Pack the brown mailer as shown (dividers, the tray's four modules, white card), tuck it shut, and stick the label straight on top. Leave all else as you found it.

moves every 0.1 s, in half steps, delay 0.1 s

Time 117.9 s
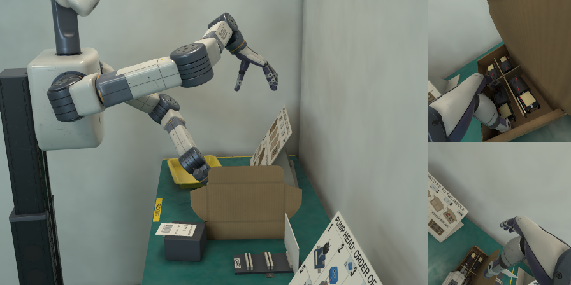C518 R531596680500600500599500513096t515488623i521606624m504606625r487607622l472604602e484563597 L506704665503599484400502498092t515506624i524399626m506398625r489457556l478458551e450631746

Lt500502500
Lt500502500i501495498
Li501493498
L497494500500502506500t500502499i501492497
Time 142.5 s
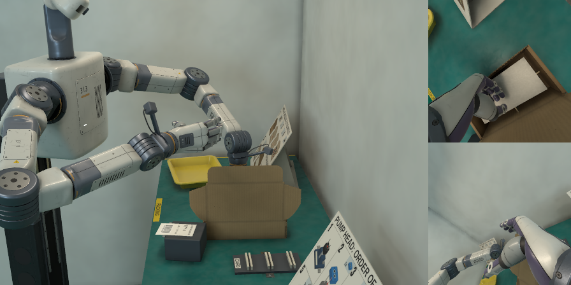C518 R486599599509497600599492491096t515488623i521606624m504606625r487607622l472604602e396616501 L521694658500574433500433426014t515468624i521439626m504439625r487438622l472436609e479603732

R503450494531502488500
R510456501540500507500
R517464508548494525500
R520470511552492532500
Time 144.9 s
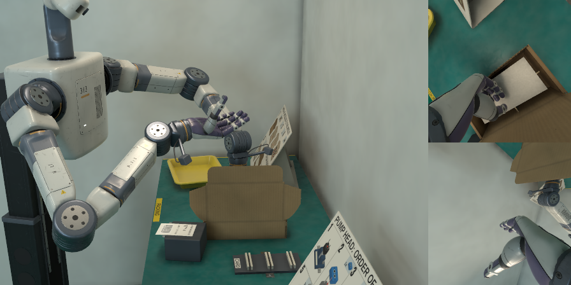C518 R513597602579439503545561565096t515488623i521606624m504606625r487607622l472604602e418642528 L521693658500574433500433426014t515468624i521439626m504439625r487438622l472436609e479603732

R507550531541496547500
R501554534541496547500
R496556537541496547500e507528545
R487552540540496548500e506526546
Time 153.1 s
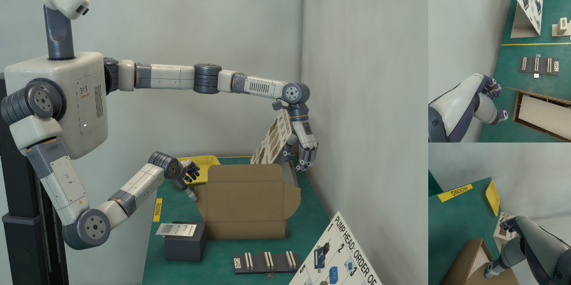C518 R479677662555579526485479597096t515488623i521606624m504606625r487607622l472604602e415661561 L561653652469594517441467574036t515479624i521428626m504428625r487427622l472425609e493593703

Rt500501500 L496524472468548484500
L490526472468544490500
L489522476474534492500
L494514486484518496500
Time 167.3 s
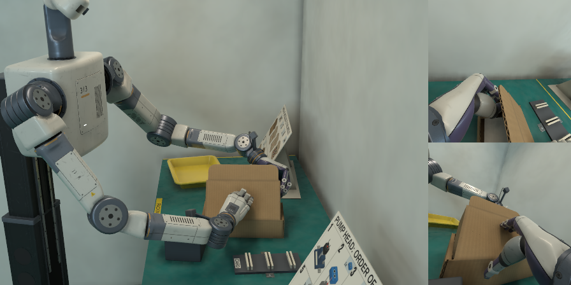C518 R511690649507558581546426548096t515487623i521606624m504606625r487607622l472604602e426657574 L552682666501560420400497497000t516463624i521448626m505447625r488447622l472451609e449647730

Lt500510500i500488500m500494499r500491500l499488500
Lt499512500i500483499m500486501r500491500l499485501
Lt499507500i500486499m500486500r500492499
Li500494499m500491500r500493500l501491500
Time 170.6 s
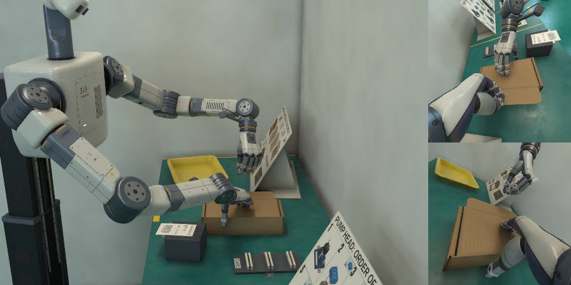C518 R512697655502596529548473583096t515488623i521606624m503605626r487607622l472604602e442643566 L518678698476597511475483595000t516450621i520442625m504452624r487449621l473447610e451626749

R500504497 L462546517508548477500t499506501i501500500m500499500
Rm500494500 L465542514506542479500i500499500m499499500
Rm500495500 L478530509502528486500m500499500
L489514506501514493500
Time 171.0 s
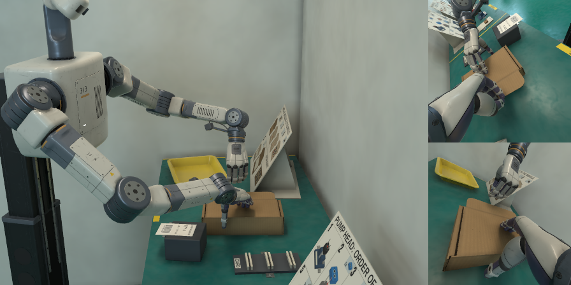C518 R512697655502596529549473583096t515488623i521606624m503605626r487607622l472604602e442643565 L510687702498598521505479598000t516454622i521442625m504452624r487449621l473447610e445625753

L497504503500504497500i500501500
R501504499499500501500 L500502500t498505502i500502501m500498501
Rm500496501 Li500503501
Li500504500
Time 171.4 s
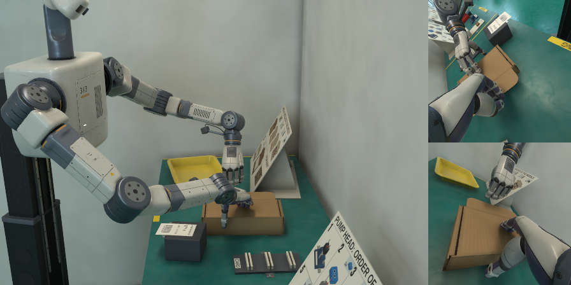C518 R512697655502596529549474583096t515488623i521606624m504605625r487607622l472604602e442643566 L510688702501598521508479597000t516455622i521442626m504451624r487449621l473447610e444625754

Rm500497501 Lt499502502i500506500
Lt500499499i500504499m500501500
Lt501486494i499509496m500504498
Rm500498500 Lt503474487i499515493m500507496
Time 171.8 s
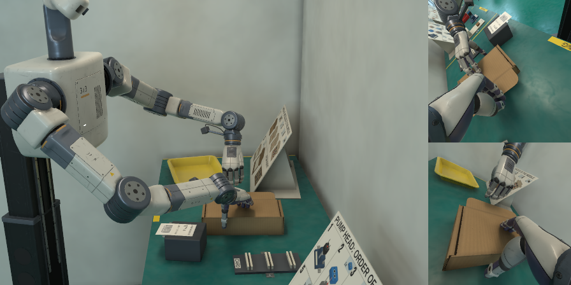C518 R512697655503596529549474583096t515488623i521606624m504605625r487607622l472604602e442643566 L510688702501598521508479597000t515459624i521447626m504450625r487449621l473447610e444625754

Lt502482492i499510495m500505497
Lt501493497i499505498m501502499
Lt500503501i499501500m501499501
Rm499498501
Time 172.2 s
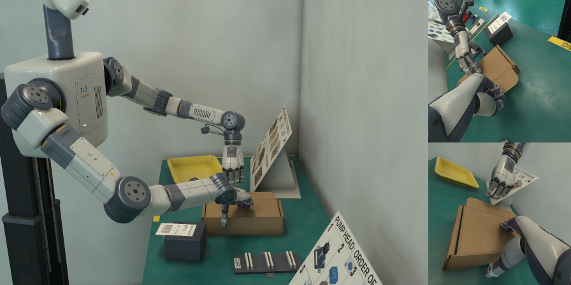C518 R512697655502596529549474583096t515488623i521606624m504605625r487607622l472604602e442643566 L510688702501598521508479597000t515455622i521447625m504451624r487449621l473447610e444625754

hold
R500502500m499499501 Lt499500500
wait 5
Rm500499501
Rm500500501
hold
Lt500499500
R499504510499496501500 L494512500500498500500i499502499e496494504
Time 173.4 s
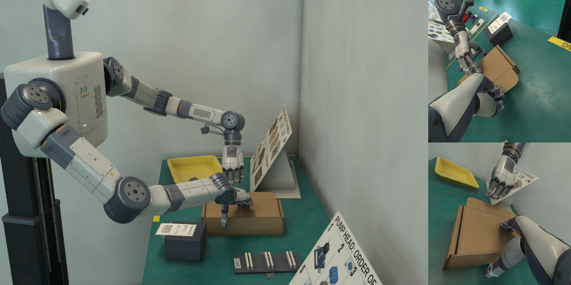C518 R512697655502596529549474583096t515488623i521606624m504606626r487607622l472604602e442643565 L510688702501598521508479597000t515457623i521447626m504450625r487449621l473447610e444625754

R498504526499490501500 L482528499500492500500
R497502527499490501500 L481536496494490500500
R498502514m500499500 L491534492486496501500
L500528492477500501500i500503499
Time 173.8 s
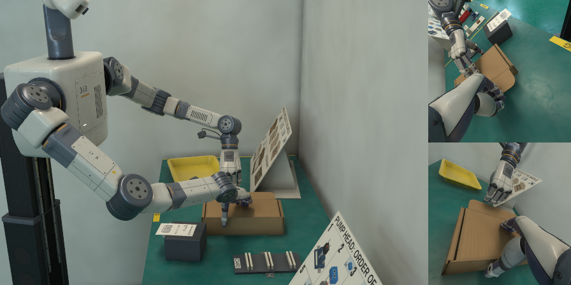C518 R511697658501596529544474586096t515488623i521606624m503607626r487607622l472604602e443642569 L507694701500598518503482598000t515457623i521447625m504450625r487449621l473447610e442626755

L501528493469500501500
L500530494465500500500t500498499
L500530492463500501500i500501500
R500502500501500501500m501499500 L500528489462500503500
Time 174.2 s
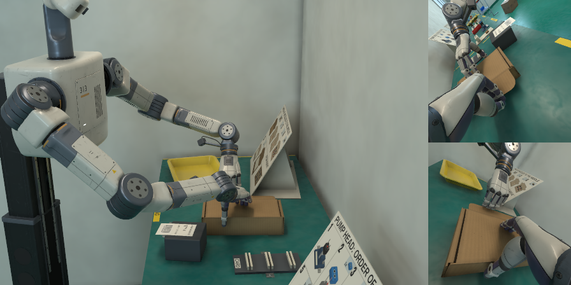C518 R511697659501596529544474586096t515488623i521606624m503607625r487607622l472604602e443642569 L507699700500600495503505600000t515459624i521449625m505454624r487449621l473447610e438631753

R501502499503500503500 L499528486462500503500
R501502496506500503500m501498500 L499526486463500501500m499497501
R500500497508500500500 L498522485463502501500
R500496497513500501500t501501501m500499500 L499516483463502501500
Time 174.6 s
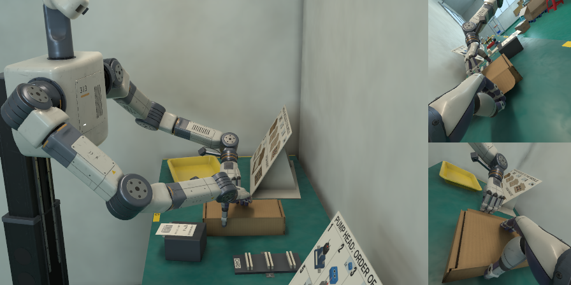C518 R511697658501595532545471585096t514487622i521606624m504606625r487607622l472604602e442643569 L506704697499594467503533594000t515459623i521448625m504454623r487449621l473447610e437640746

R500492494518500501500t502502501 L499510480463500501500
R501492493523500499500m500501500 L499502477465500503500
R500492494525500499500t504508503 L499492475469502501500
R498490496528500499500t504510504 L500484473475502501500t500497499
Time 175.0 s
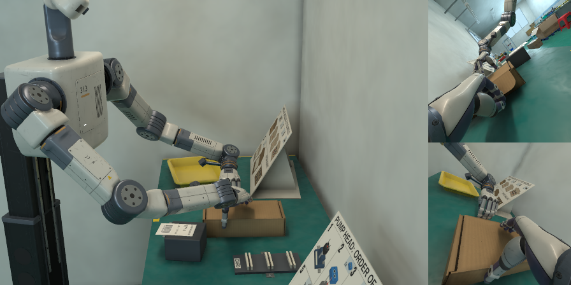C518 R511695656501590544544460580096t512480620i521606624m504606625r487607622l472604602e437647568 L506705693498582443502557582000t515459624i521450625m504454623r488450621l473447610e439646739

R497492497528500499500t505513505 L500478470480502501500t500497499
R499492499528500499500t506517506 L500472470483502501500
R499494499528502499500t507519507 L499470469489502500500i500498501
R499494499527502500500t508520507 L499472472494500500500
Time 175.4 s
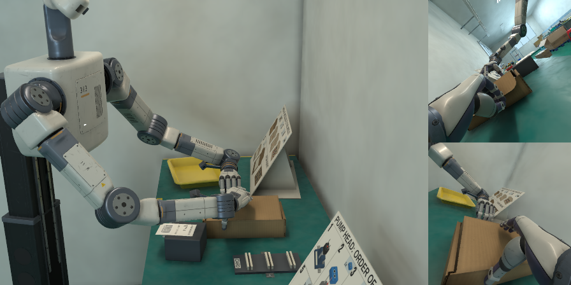C518 R511693654501580560544446572096t512479619i521606624m504606625r487607622l472604602e433652570 L506699689498574432502568574000t515460624i521450625m504454623r488450621l473447610e439647737

R499494501525500499500t507521507e491510516 L499472475494500500500
R499496504517502499500t506519506 L498476479494502500500e496498507
R502496507504502498500t504517504e504498496 L496482480
R500500511489500500500e514488485 L498488485497502500500
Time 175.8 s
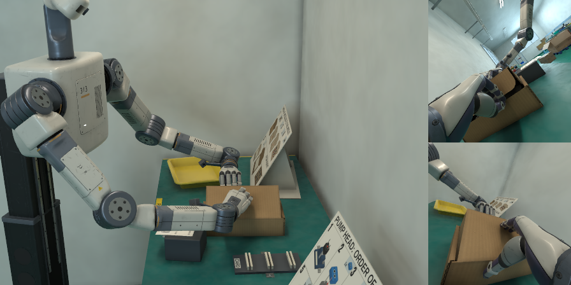C518 R511692654501572570544437564096t517489624i521606624m505608625r487607622l472604602e432653571 L506694684498571430502570571000t515459623i521449625m504453623r487449621l473447610e437647738

R501506517473500502500t502512503
R498510523465500503500m499494502 L501496496t501486494i500505497m500499500
R497518524462500503500t502506502m498492503 L501494501t502479491i500508496m500502500r500503501l500503500
R499516521468500503500t503504501m498492502 L500496511t502482493i500507497m501500500r500499500l500500499
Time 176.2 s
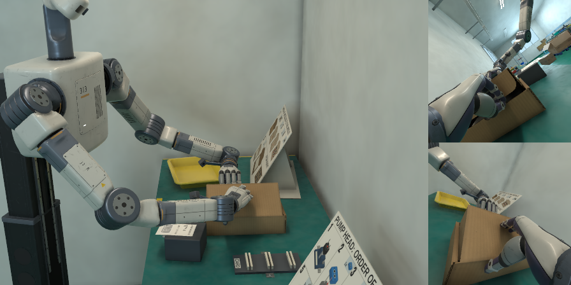C518 R511693656502584555544450575096t516494625i521606624m505610624r487607622l472604602e437647566 L506693684498571429502571571000t515458623i521449625m504455622r488450621l473447610e437647738

R499518516473500502500t503504501m498493502 L502496518m500499500
R499516513480500504500t503503501m499493502 L503496514t502483493i498508496m500500499l500498500
Rt503502501 L503498508t502483493i498510496m500503499
Rt502500500m500495501 Lt502482492i498511495
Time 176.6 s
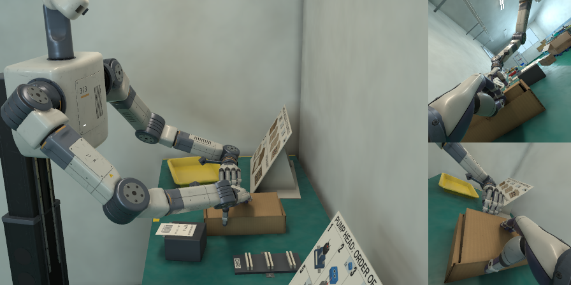C518 R511695657501592540544464582096t516493625i521606624m503606626r487607622l472604602e442643566 L506692687497571429502571571000t515454622i522448625m504452624r487449621l473447609e437646739

Rt502500500 Lt503482492i498512495m501504498
Rt502500500 Lt502486493i498510495m501503498
Rt501499500m501497501 Lt501495498i499505498m500501500
Rt501499500 Lt500503501i500501500m500498501
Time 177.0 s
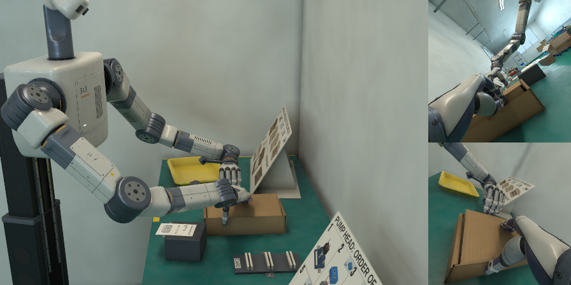C518 R511695658501592540544464582096t516492624i521606624m503605626r487607622l472604602e442643566 L506692687497571429502571571000t515453622i521446625m504452624r487449621l473447609e437646739

Rt501498499m501497500 Lt500503500
Rt501498499m501498500
Rt499498499
R500506503493500502500 L500500503
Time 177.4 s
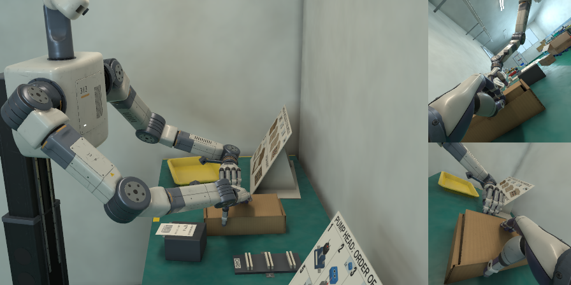C518 R511695658501592540544463582096t517489623i521606624m503605625r487607622l472604602e442643566 L506692687497571429502571571000t515457622i521446626m504451625r487449621l473447609e437646739

R499510507485500502500t498499500m501499500 L502498507500498500500t499500500
R500510508477498501500 L502498510
R499510507477498501500e527468509 L500498511
R499510507479500502500m501499501 L500496511i500502499
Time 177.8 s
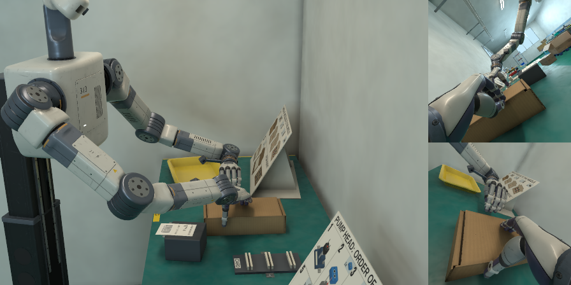C518 R511697658501596529544473586096t515488623i521606624m504605625r487607622l472604602e446638568 L506692688498571429502571571000t515457622i521447626m504451625r487449621l473447609e437646740

R499510507480500501500m501500501 L500494511t499499500m500501500
R499512504482498502500 L500494508m500501500
R499518504480498504500m501500501 L502496510m500501500
R503502503501500501500 L504504501m500499500
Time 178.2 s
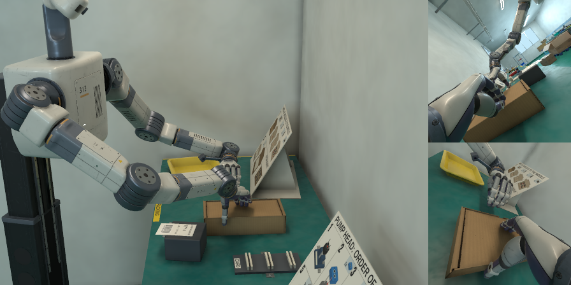C518 R511697659502598518544483588096t515488623i521606624m504606624r487607622l472604602e450634570 L506690690498571429502571571000t515457623i522447625m504451625r487449621l473447609e437645741

R503504500 Lm500499500
Rm500500501
hold
hold
